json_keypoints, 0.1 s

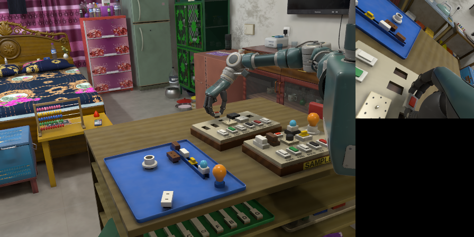R 477 -542 87, 1 0 -100, 78 63 1, 25, tips 15 26 124, 24 66 125, 6 65 126, -10 42 56, -22 42 51. Base. Camera 189 749 528, 32 -89 -33, -95 -32 -6
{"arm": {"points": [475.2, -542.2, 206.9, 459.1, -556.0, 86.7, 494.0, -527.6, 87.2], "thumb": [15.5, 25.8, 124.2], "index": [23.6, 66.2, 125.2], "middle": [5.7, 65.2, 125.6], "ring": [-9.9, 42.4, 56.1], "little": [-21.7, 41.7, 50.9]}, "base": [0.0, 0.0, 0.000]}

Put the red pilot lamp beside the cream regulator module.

{"arm": {"points": [463.3, -562.0, 198.6, 454.2, -572.7, 78.4, 474.5, -550.7, 78.7], "thumb": [16.3, 42.2, 119.3], "index": [22.6, 58.2, 123.2], "middle": [5.4, 56.2, 122.5], "ring": [-10.4, 41.9, 56.7], "little": [-21.0, 40.9, 51.6]}, "base": [0.0, -0.1, 0.000]}
